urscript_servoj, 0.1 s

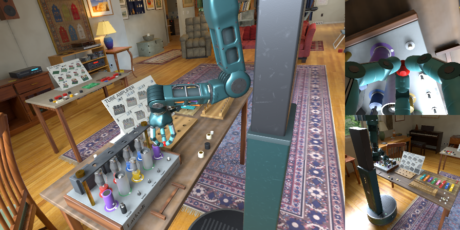R joints -38 -19 115 -41 -95 -94, 271 58 145, 0 -1 -100, -62 78 -1, 10, tips 0 -12 151, 11 6 152, -14 8 152. Torso joints 842. Base. Camera -170 627 627, 50 -74 -45, -86 -50 -12
servoj([-0.6643, -0.3299, 2.0069, -0.7080, -1.6502, -1.6472])
rq_move(238)
set_thumb([0.000, -0.012, 0.151])
set_index([0.011, 0.006, 0.152])
set_middle([-0.014, 0.008, 0.152])
set_torso([0.842])
set_base([0.000, 0.000, 0.0000])

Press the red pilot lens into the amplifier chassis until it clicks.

servoj([-0.7112, -0.3340, 1.8794, -0.6962, -1.5786, -1.5241])
rq_move(235)
set_thumb([0.000, 0.008, 0.140])
set_index([-0.015, -0.008, 0.132])
set_middle([0.014, -0.007, 0.132])
set_base([0.000, 0.000, 0.0003])
